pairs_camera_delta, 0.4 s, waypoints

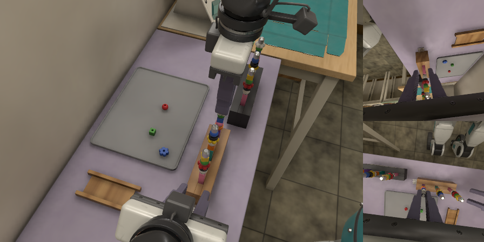R 79 -32 587, -3 61 79, -34 74 -58, 12. L 19 125 527, 22 -9 97, -94 -28 19, 28. Base. Camera 605, 3 -61 -79

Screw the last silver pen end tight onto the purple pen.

R: position x=+0 y=+1 z=+1 rotation rx=-0.2 ry=+6.6 rz=+8.8 grip=-12 | L: position x=+0 y=+0 z=+0 | base forward=+0 left=+0 turn_left=+0.0
